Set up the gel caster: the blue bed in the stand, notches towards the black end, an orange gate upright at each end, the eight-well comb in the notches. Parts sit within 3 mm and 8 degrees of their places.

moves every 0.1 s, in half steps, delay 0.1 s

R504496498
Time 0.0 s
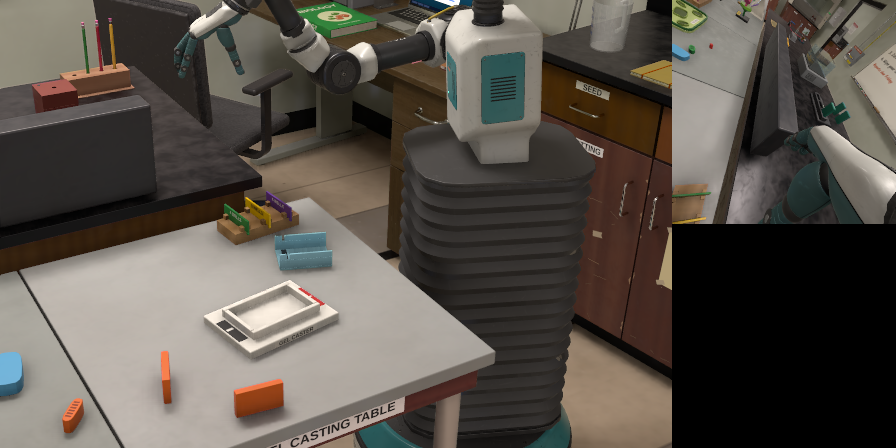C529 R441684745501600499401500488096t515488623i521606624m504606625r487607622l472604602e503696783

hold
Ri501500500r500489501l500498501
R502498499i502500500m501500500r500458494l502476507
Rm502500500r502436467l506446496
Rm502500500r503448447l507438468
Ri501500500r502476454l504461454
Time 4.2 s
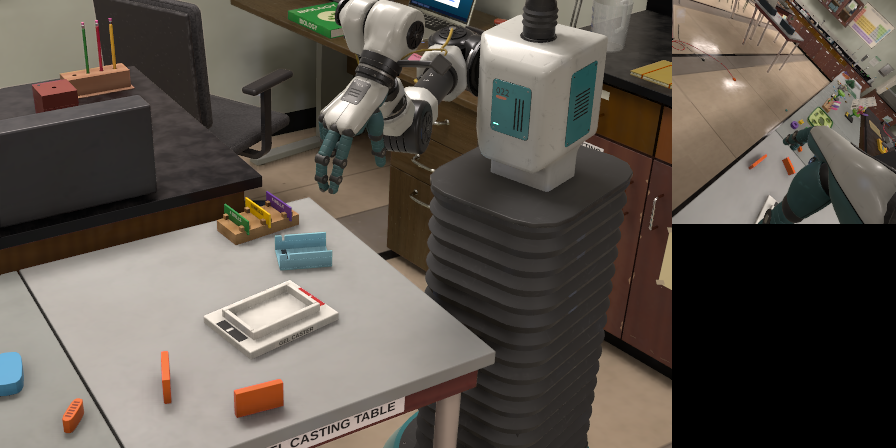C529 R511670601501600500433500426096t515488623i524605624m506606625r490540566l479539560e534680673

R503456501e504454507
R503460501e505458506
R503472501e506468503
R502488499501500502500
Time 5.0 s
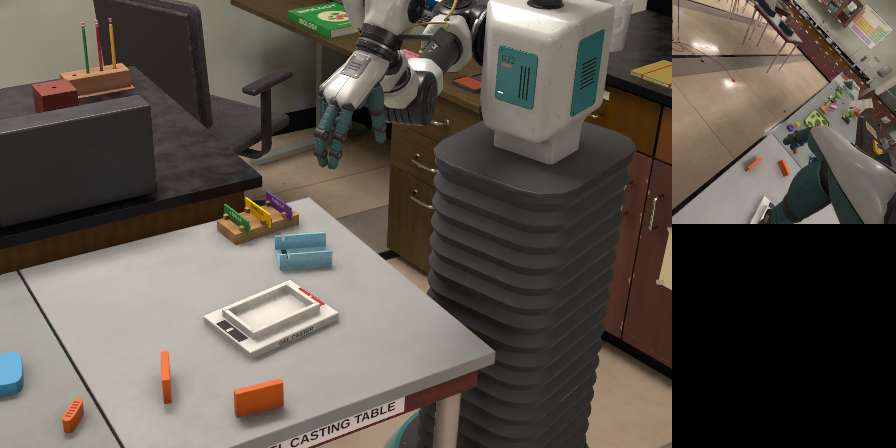C529 R511661601500600500433501426096t515488623i524605624m506606625r490540566l479539560e535669675

hold
R491500496495504503500
R473510487489508506500
R449524477482512509500
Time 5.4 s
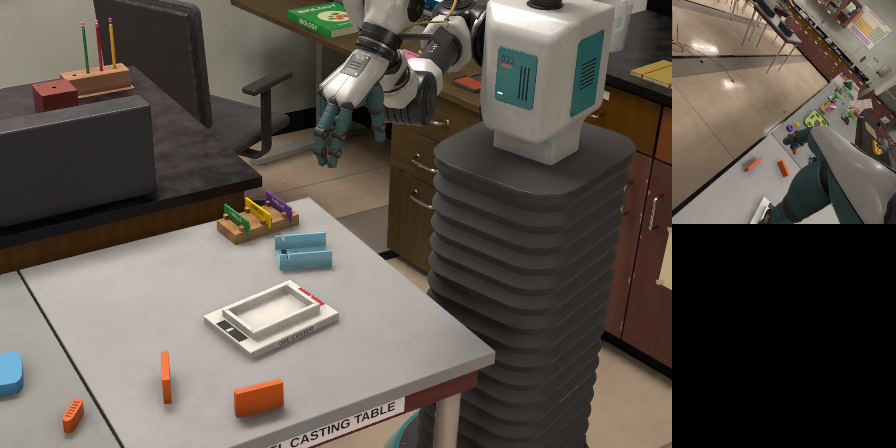C529 R510660601500600500432500426096t515488623i524605624m506606625r490540566l479539560e535669675

R435532471478516514500
R428536470474520516500
R426536471474520518500
R431536475472520519500
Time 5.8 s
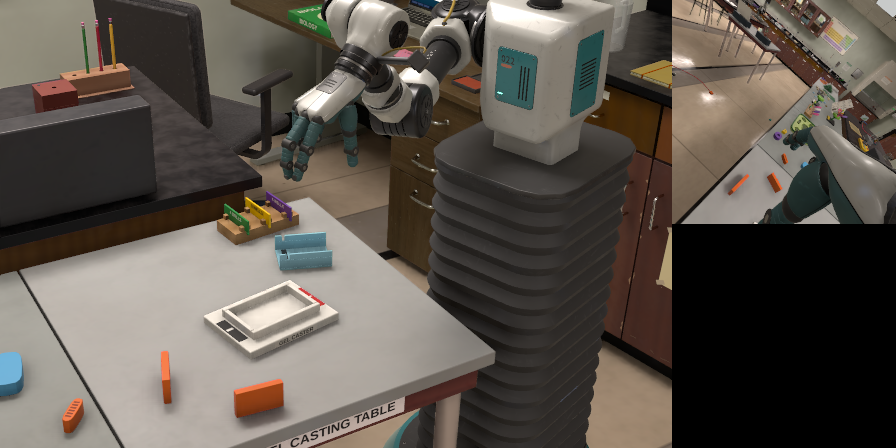C529 R499666596492599488426486434096t515488623i524605624m506606625r490540566l479539560e533677676

R435536480472520519500
R442536483472522519500
R445536486473520521500
R449536488473518521500
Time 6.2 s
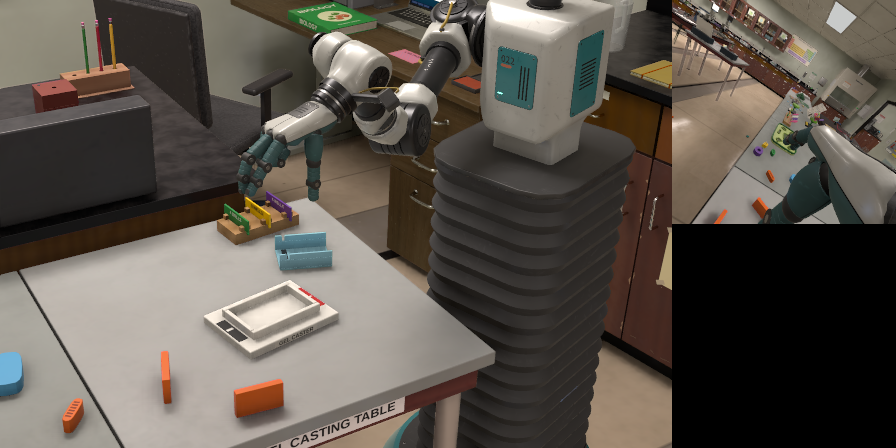C529 R482675590475592470421463452096t515488623i524605624m506606625r490540566l479539560e534687679

R452538494471518522500
R454538499471516522500
R456540503472512524500
R456540507471508526500
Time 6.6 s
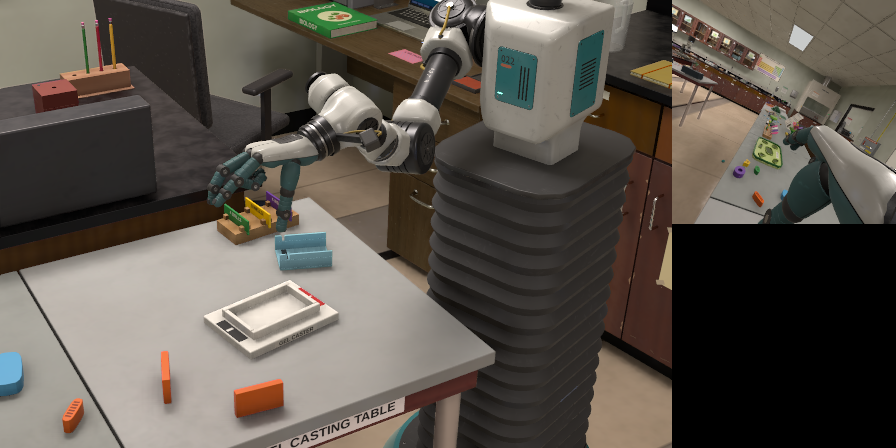C529 R471682588457580458423443470096t515488623i524605624m506606625r490540566l479539560e536698683

R457542513471504526500
R458540520472498528500
R457540525475494529500
R459540533477488530500
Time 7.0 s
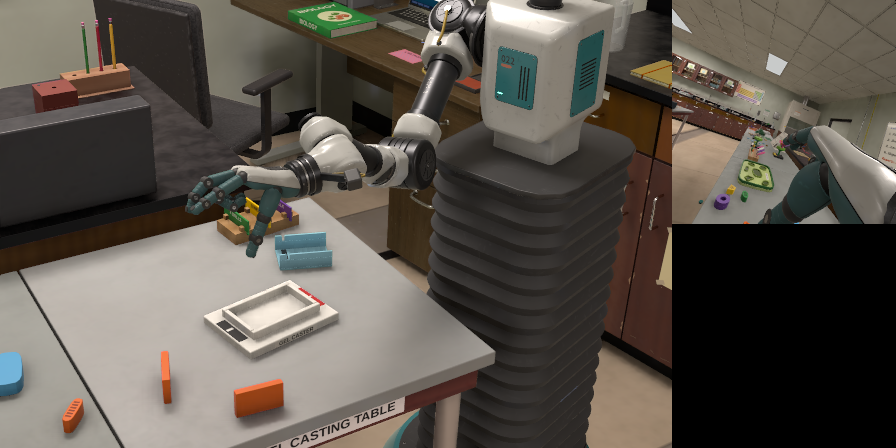C529 R461691590443561446434426485096t515488623i524605624m506606625r490540566l479539560e537709690

R460538539479484529500
R464532544482482525500
R469526544485482524500
R475520543489480522500
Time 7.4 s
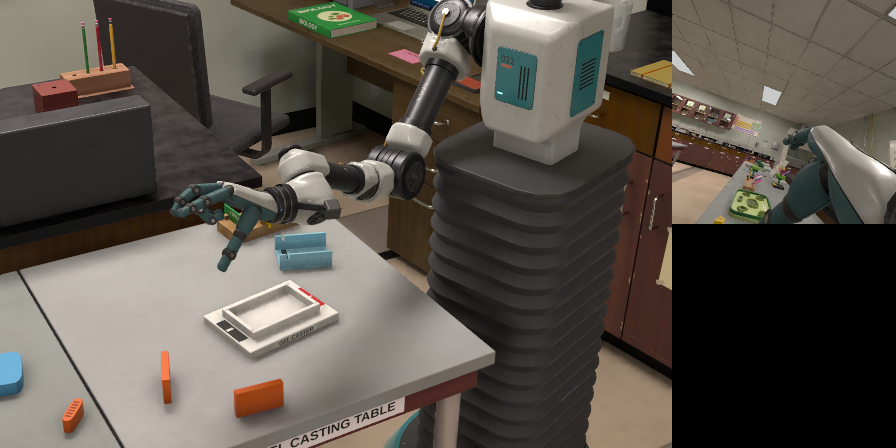C529 R452698597439541433452413491096t515488623i524605624m506606625r490540566l479539560e533719701

R479518542490480519500
R482512543493482517500
R483510545495482516500
R486508546495482516500
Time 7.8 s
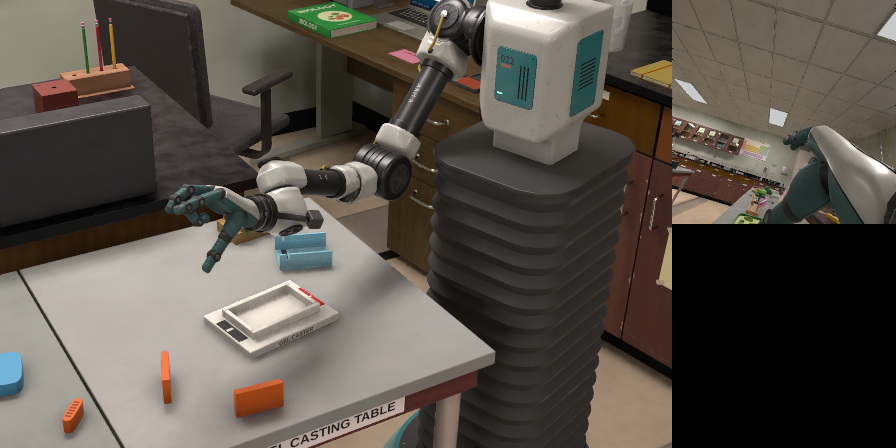C529 R448702605443529423464407492096t515488623i524605624m506606625r490540566l479539560e527723712

R488508549495480516500
R491508552497480515500
R493508556498478514500
R498508560499474516500
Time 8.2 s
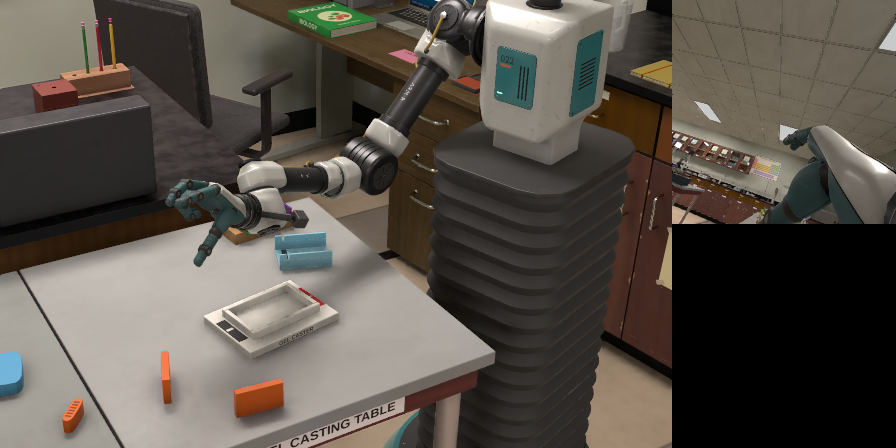C529 R444705615452520415477403490096t515488623i524605624m506606625r490540566l479539560e521725722

R500512565502472517500
R503518571506470515500
R507520573510466515500
R512522575514466513500
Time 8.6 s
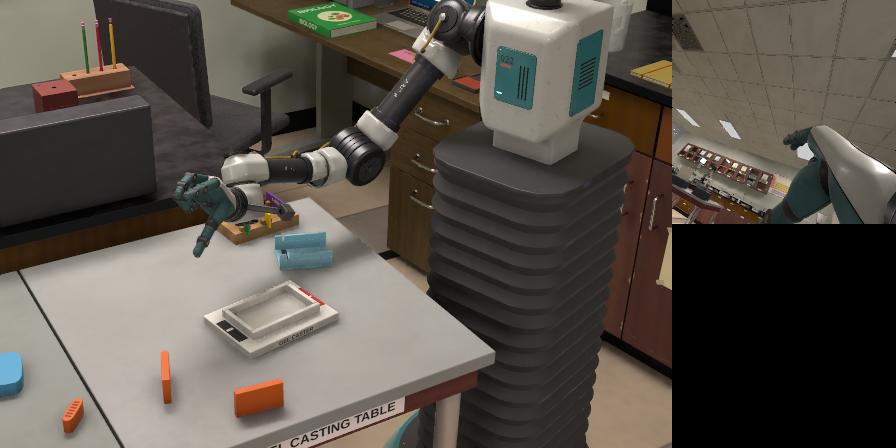C529 R445708628466517407490402485096t515488623i524605624m506606625r490540566l479539560e515725735

R517524570519468510500
R521526566523470509500
R524524562524470508500
R523522558526472507500
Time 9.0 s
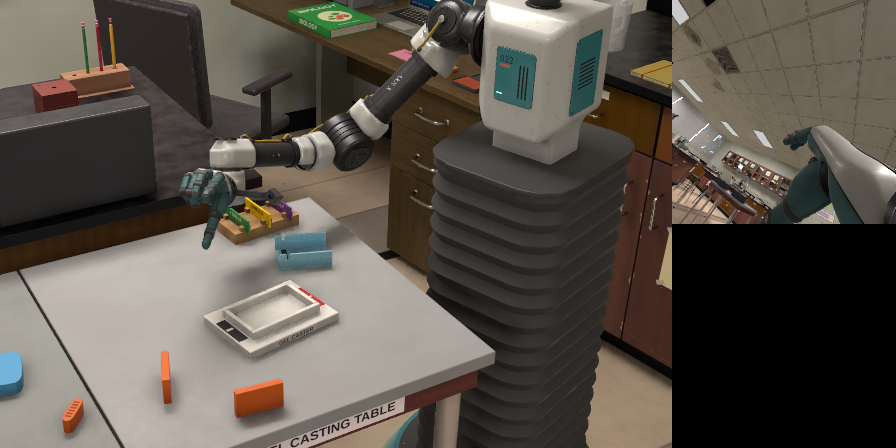C529 R448713641484525405501403474096t515488623i524605624m506606625r490540566l479539560e510723749

R524520555530474505500
R524518555531478504500
R526514554533480503500
R527508551534482505500
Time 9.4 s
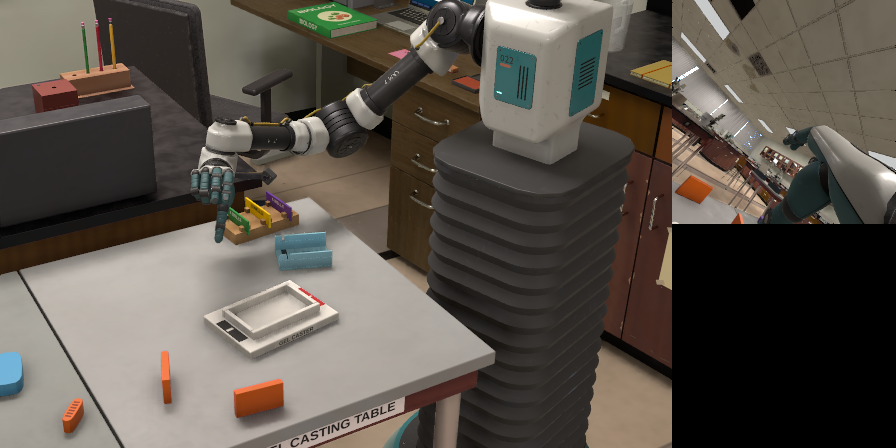C529 R453720654502546411511412455096t515488623i524605624m506606625r490540566l479539560e507721759

R530506550534482505500
R533504546536484504500
R535504545536486504500
R537504544537490506500
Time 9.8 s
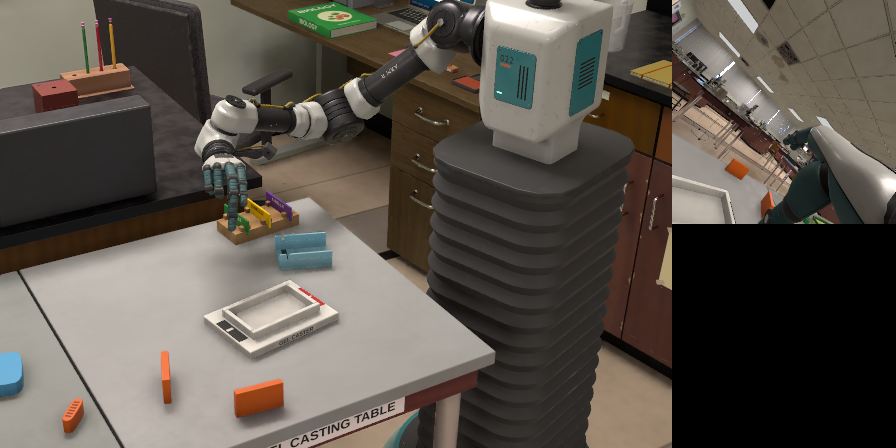C529 R459722664510563423519423439096t515488623i524605624m506606625r490540566l479539560e506717768

R539506545537492506500
R543510543539494505500
R545516542539496505500
R545524542538498507500
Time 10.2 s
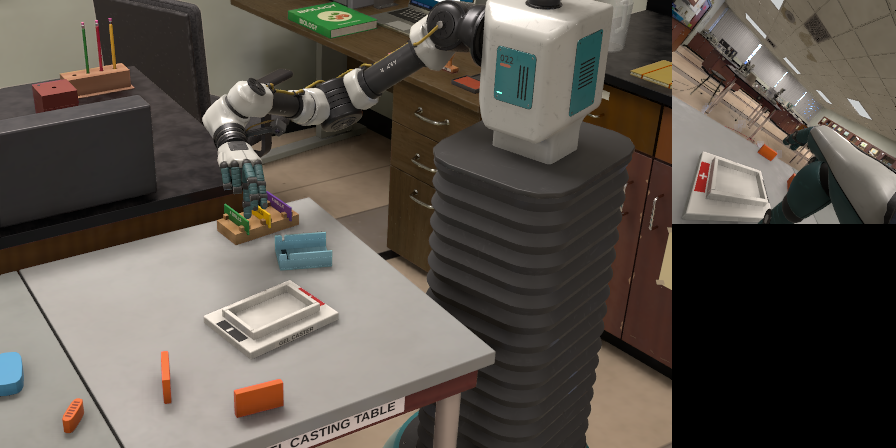C529 R467725674512583446526444421096t515488623i524605624m506606625r490540566l479539560e505714776

R546532546538500507500
R549540546538504507500
R550546548538508507500
R548550549536510508500
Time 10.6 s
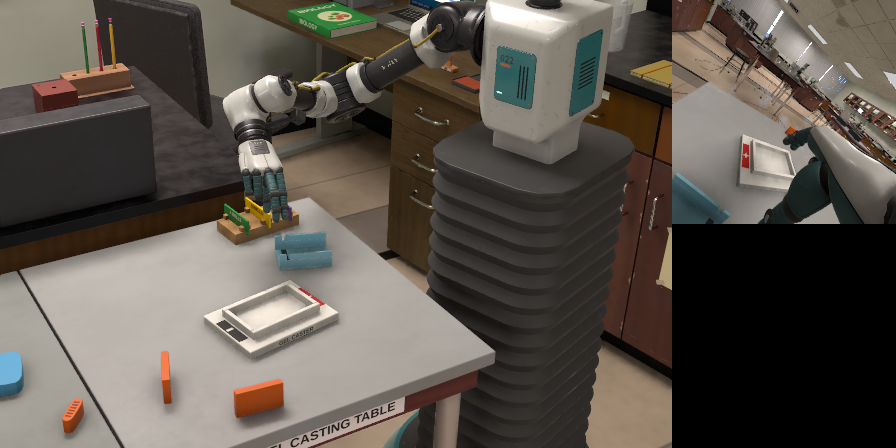C529 R476733684509595469527468409096t515488623i524605624m506606625r490540566l479539560e508712783

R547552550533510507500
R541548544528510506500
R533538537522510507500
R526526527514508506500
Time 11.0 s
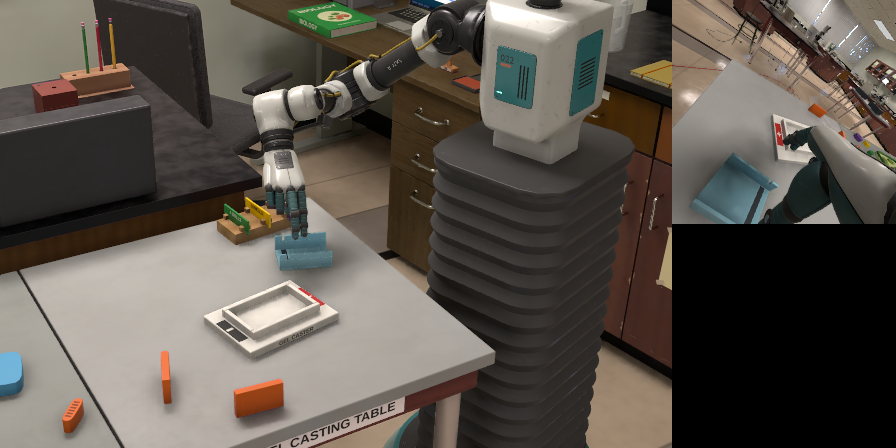C529 R485743695503600491521491403096t515488623i524605624m506606625r490540566l479539560e513714790

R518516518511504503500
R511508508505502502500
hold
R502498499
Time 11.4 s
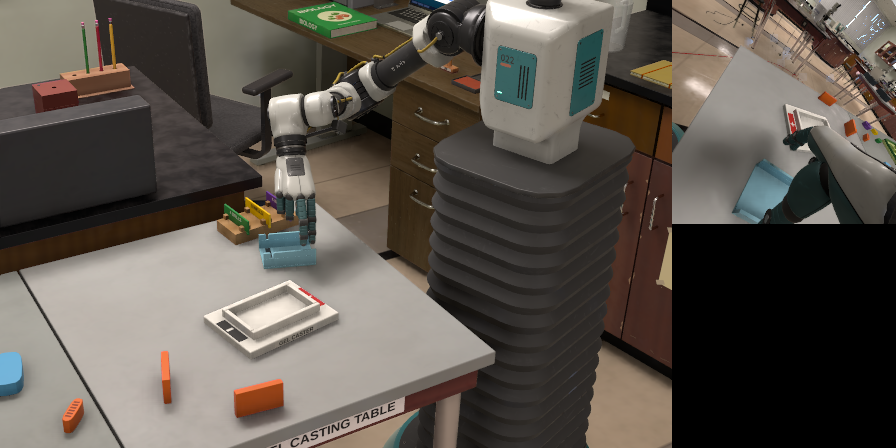C529 R489748700500600499517499401096t515488623i524605624m506606625r490540566l479539560e517715793

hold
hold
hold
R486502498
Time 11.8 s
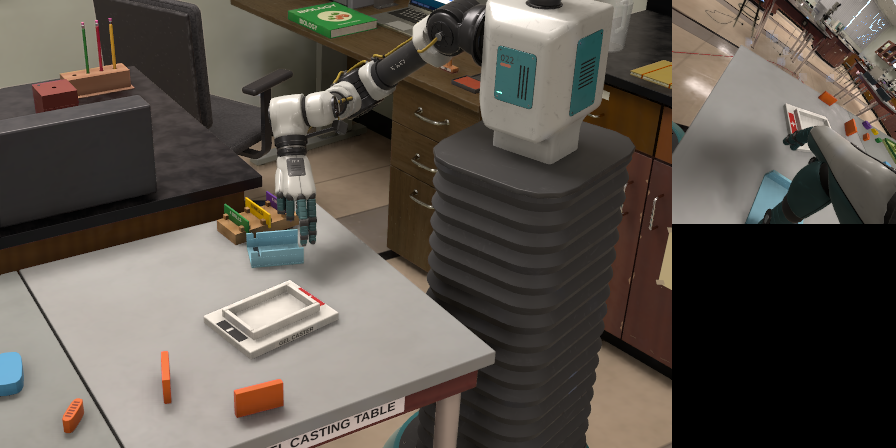C529 R489748700500600499517499401096t515488623i524605624m506606625r490540566l479539560e517714794

R469506501500498500500
R454510504
R448512505500496500500
R450516504
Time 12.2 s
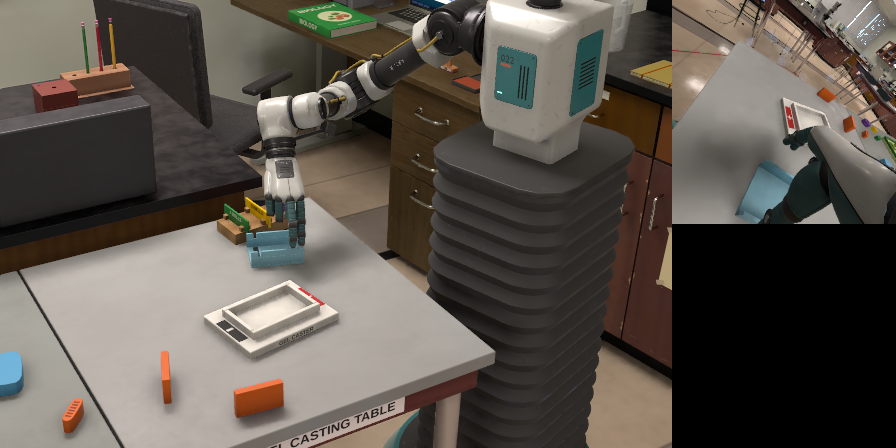C529 R482750701500600499518499402096t515488623i524605624m506606625r490540566l479539560e515714792

R458518502
R474524502
R487526500
R497524499
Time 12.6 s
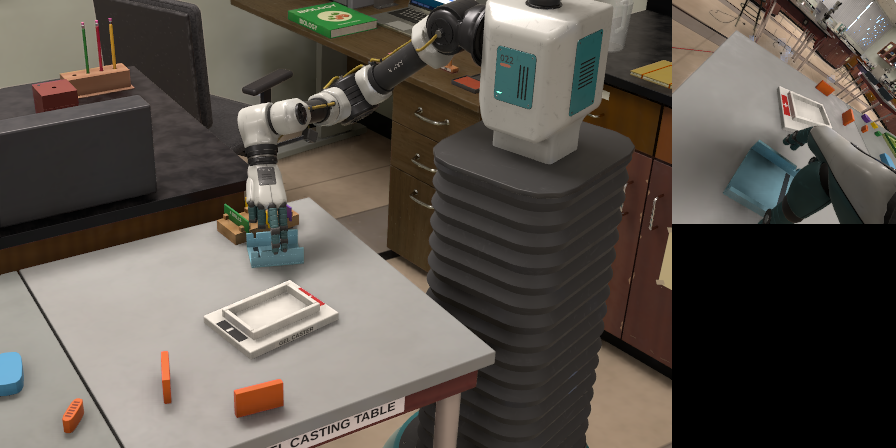C529 R474755702500600499519499402096t515488623i524605624m506606625r490540566l479539560e514716788

R502520499
R502514499
R502510499
hold
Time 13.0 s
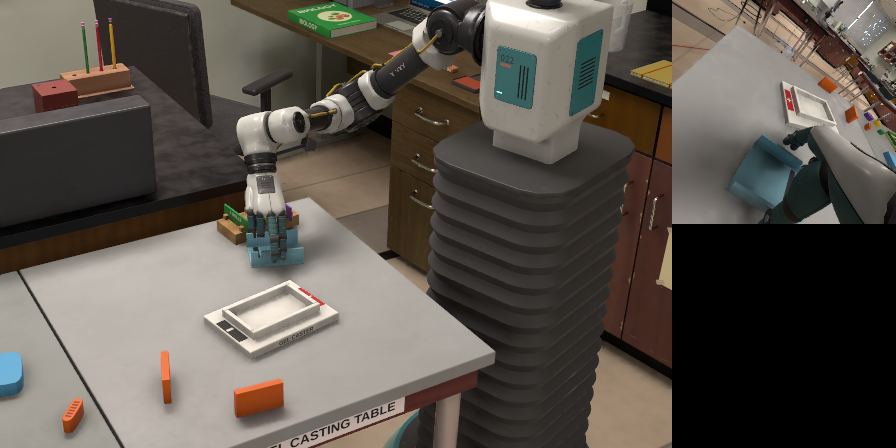C529 R474759702500600499519499402096t515488623i524605624m506606625r490540566l479539560e516719787

R502500499
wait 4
R504494498
hold
hold
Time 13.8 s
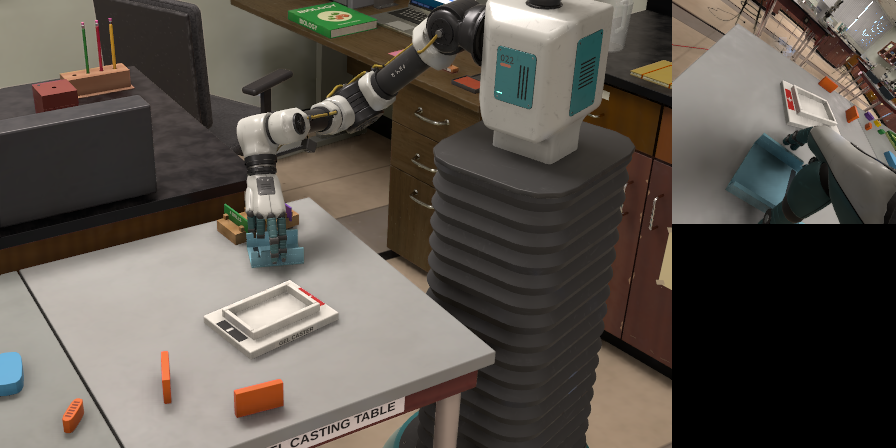C529 R474759702500600499519499402096t515488623i524605624m506606625r490540566l479539560e517719786

hold
Rt500505501i500493501m500494500
Rt500512501i500485501m500488500
Rt500512501m500488500
Rt500506500i500496500m500495500
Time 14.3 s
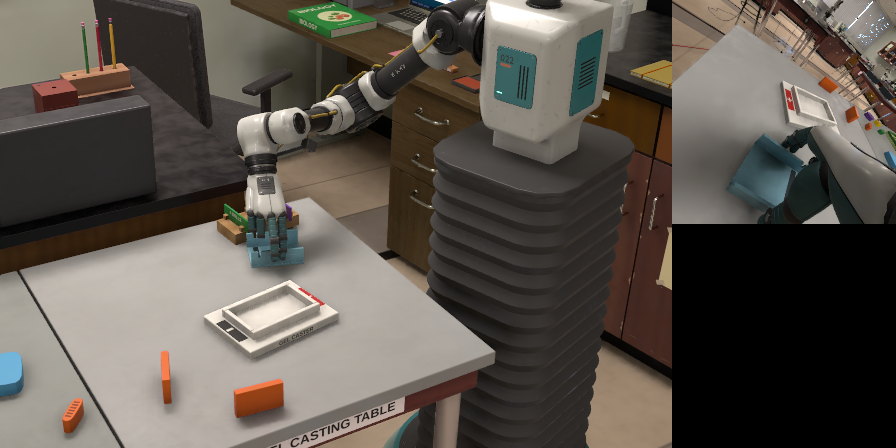C529 R474759702500600499519499402085t515496624i524594626m506598625r490540566l479539560e517719786

Rt500505500i500499500m500495500
Ri500497500m500499500l500500499
Rt500510501i500493500m500495500r500501498l500500498
Rt500515501i500491501m500494500r500500497l500500497
Ri499493501r500500497l501500497
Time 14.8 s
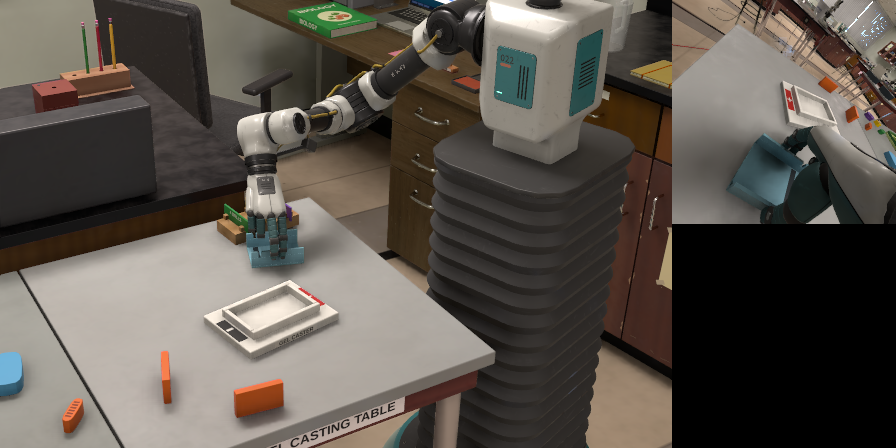C529 R474759702500600499519499402077t515500624i524592625m506593625r490540566l479539559e517719786

Ri499492501m500494500r500500497
Rt501513500i499491500r500500497l501501497
Rt501514500r500500497
Rt501515500m500493499r500500497l500500498
Rt501514500m500494499r500501497l500500498
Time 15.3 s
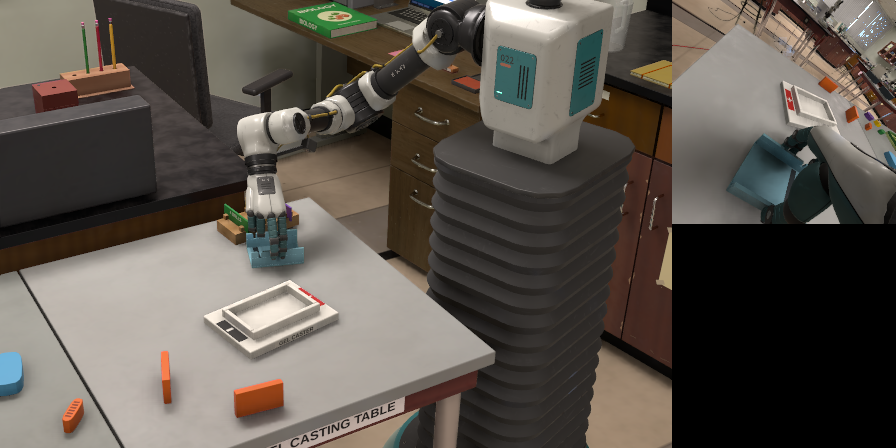C529 R474759702500600499519499402075t515501624i524591625m506592626r490540561l479540555e517719786

R502490499t501512501i500493501m500496500l500500498
R502476499t501510501i500494500m500497500r500501498l500501498
R503454496500498500500t501509501i500495500
R503434492i499494500r500501499l500501499
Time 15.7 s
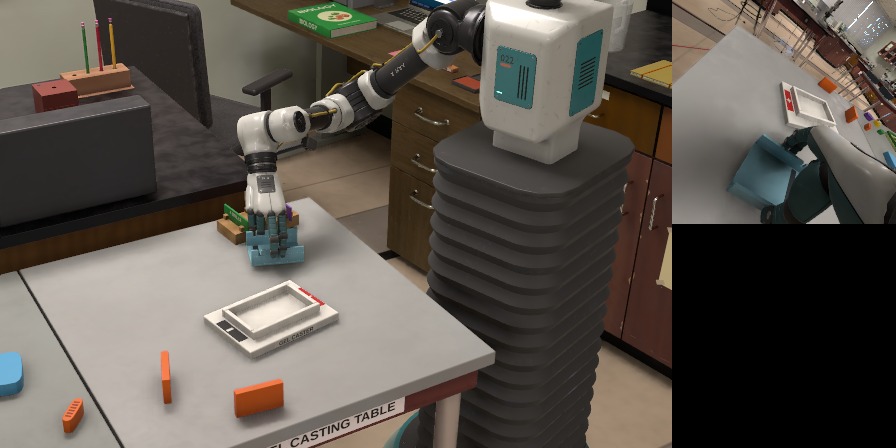C529 R474757702500600499519499402076t515501624i524591626m506592625r490541558l479540552e516718787

R502422474500494500500t501512501m500496500l500501499
R503420446499488498500r499501499
R506438416496480497500r499501499
R506468395496474497500i500493501
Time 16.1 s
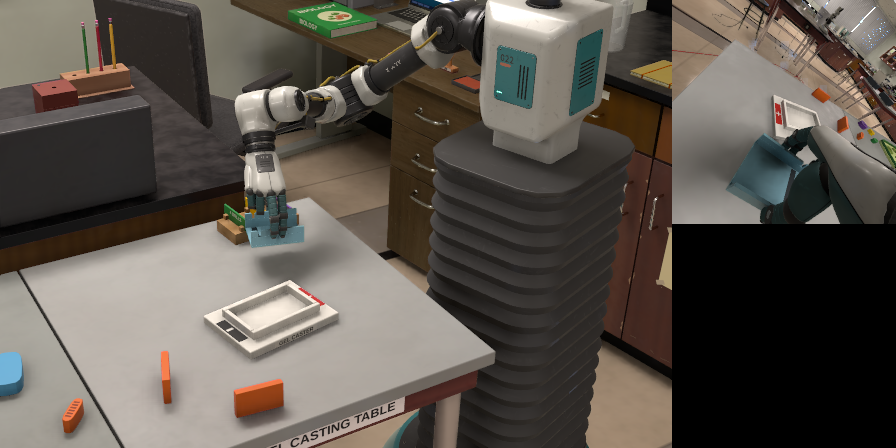C529 R474743697500600499523499403075t515501625i524591625m506592625r490542557l478541551e511716782

R507488384496472497500t501513501i500492501m500495500r500501499
R508496381494472497500t501513500r500501499
R509496383494472497500t501515500i499491500m500494499
R509498384496472497500t501516500m500493500
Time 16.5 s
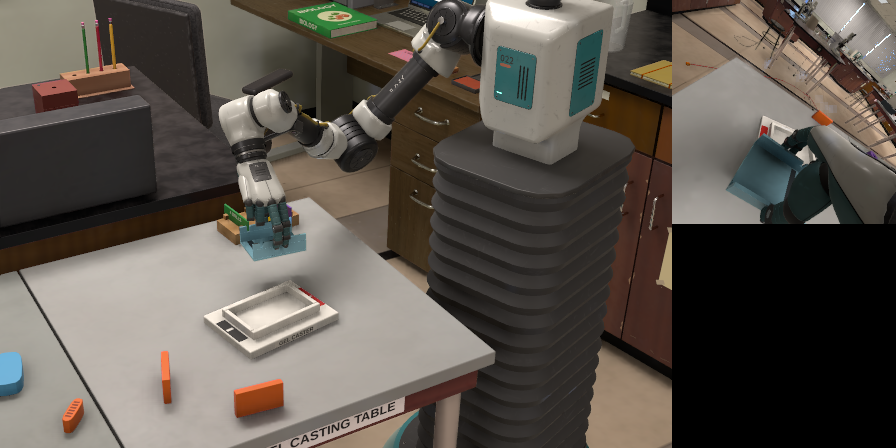C529 R474740674503600496541495409075t515501625i524592626m506592625r490543556l478541551e513726746

R509500387496472497500
R508504390495472498500t501514500m500495500
R509518409495478498500t501513501i500492501
R508532437497486499500t500512501m500496500
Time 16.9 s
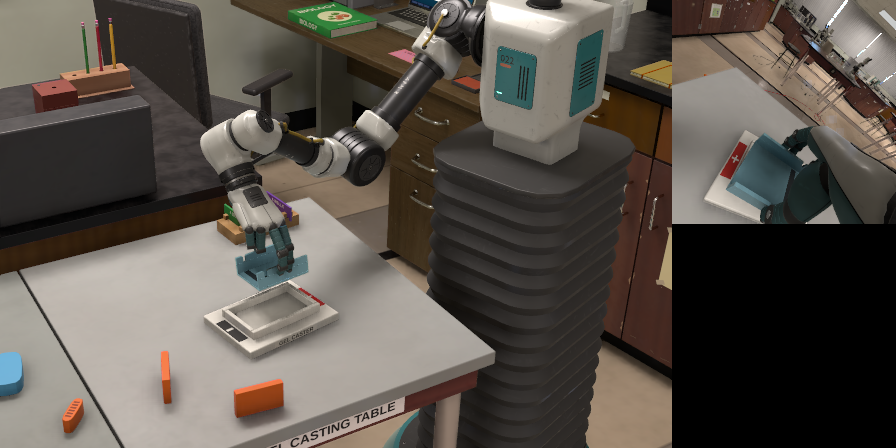C529 R475741651507600494558491419075t515501624i524591625m506592625r490543556l478541551e515718718

R506540468499492498500t500511501i500493501
R503532489t500512500i499493500
R502520499t501515500i499491500m500494499
Rt501516500
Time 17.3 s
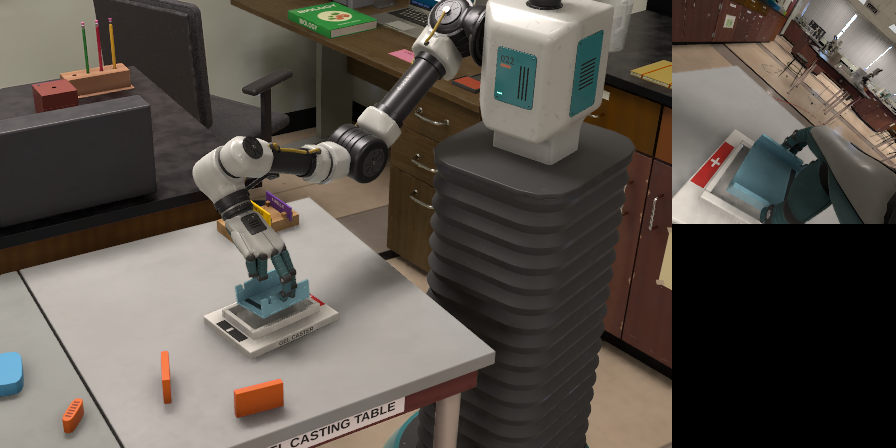C529 R476748642509599493564489424075t515501625i524591626m506592626r490543556l478541551e515713709

R503500501
Rt501514500i499492500m500495500
Rt501512500i499493500m500496500
Rt501510500i500494500m500497500
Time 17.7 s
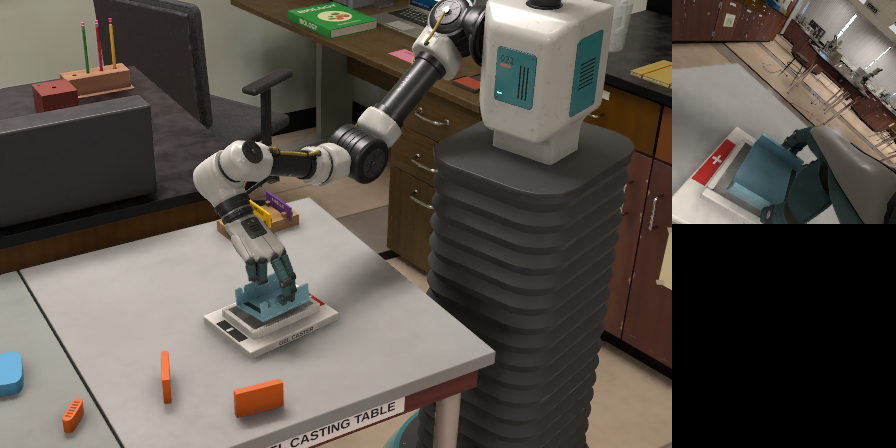C529 R476749642509599493564489424075t515501624i524591625m506592625r490543556l478541551e515713710

R501498502498502501500t501509501
R499498503t500507501i500495501m500498500r500500501
R499502503t500506501i499496501m500499500r500500502l500500501
R501502502498500501500t500505500r500499503l501499502
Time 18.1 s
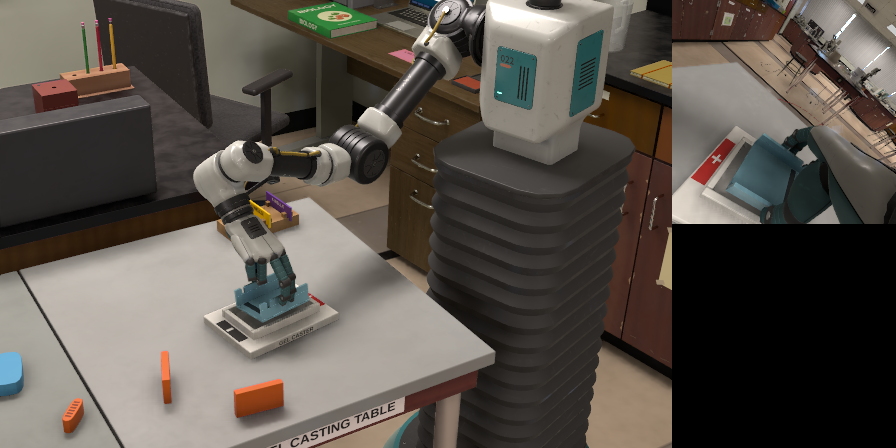C529 R475749643509599492563489423076t515500624i524591625m506592625r490543556l478541551e516714710

R503504501t501509501i499495500m500497500
R504504503t501514501i500492500m500495500r500499500
R500504504t501515501r500501498l500501499
R498504505t500514500
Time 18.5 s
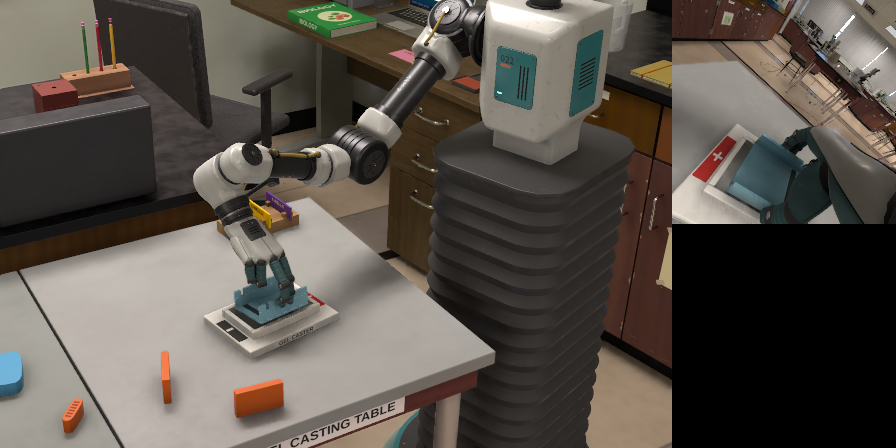C529 R475751643509599492563488423076t515501624i524591625m506592625r490542559l479540553e516714711

R501504502504500503500t500513500
R504506498505500504500t500512500r500501499
R507508496508500507500t500511501l500500499
R507508496509500509500t500510501i499493501m500496500
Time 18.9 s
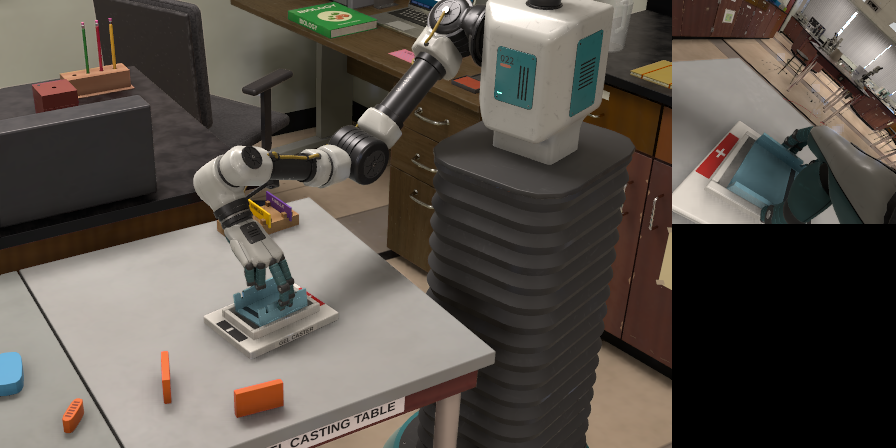C529 R475753643507600493563490423075t515501624i524592625m506592625r490543557l478541552e516714710

R507506496509500509500t500509501
R507504496507500505500
R505502497505500504500t501513500i500492500m500495500
Rt501516500i500491500m500494500
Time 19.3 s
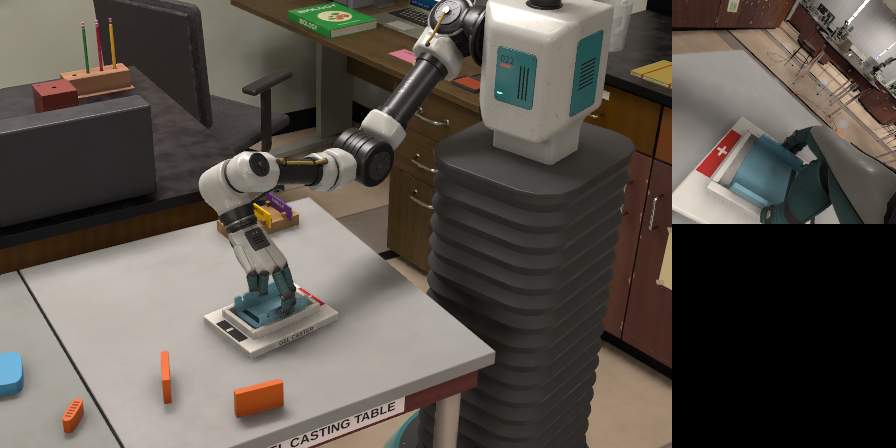C529 R475755643503600499564498423076t515501625i524591626m506592625r490543556l478541551e518714708

hold
Rt501515500
Rt501513501i499492501m499495500
Rt501511501i499493501m499496500
Rt501510501i499494500m500497500
Rt501511501
R504500503t501515501i500492500m500495500
Rt501515500
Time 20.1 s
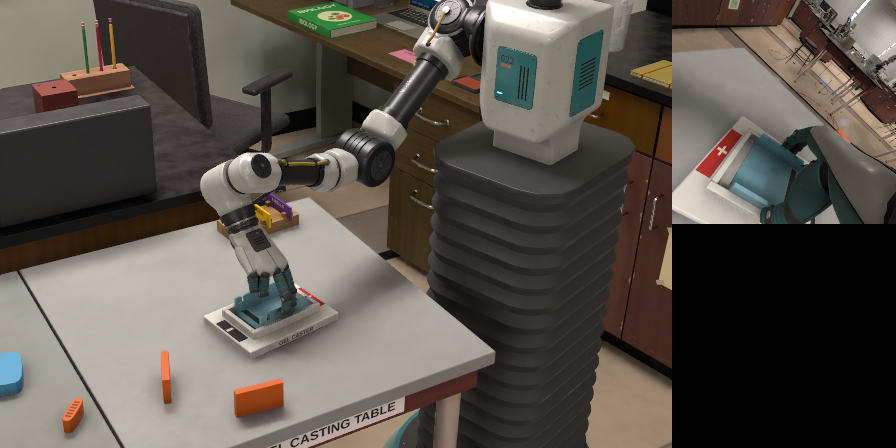C529 R475755642501600500564499423076t515501625i524591625m506592625r490543556l478541551e518714707

Rt501514500
Rt501513500
Rt501512501i499493501m500496500
Rt501506501i500496500m500498500
Rt500501500i500499500m500499500
Rt500498500i500502500m500502500
Rt500496500i500504500m500504500
R503498501t500494500i500506500m500507500r500499502l500499501
